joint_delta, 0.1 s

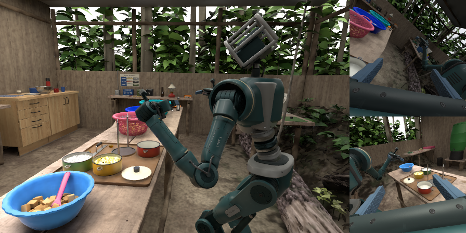R joints 29 34 6 108 -59 87 -47, 411 -180 346, 2 100 -7, 100 -1 8, 110. L joints -6 37 47 121 -52 89 -18, 321 311 316, 38 -92 -7, -82 -37 43, 110. Torso joints 349. Base. Camera -278 982 459, 62 -76 -20, -77 -63 2

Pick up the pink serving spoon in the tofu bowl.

R501500499500500500500500 L500500501500500500500500 B486532457
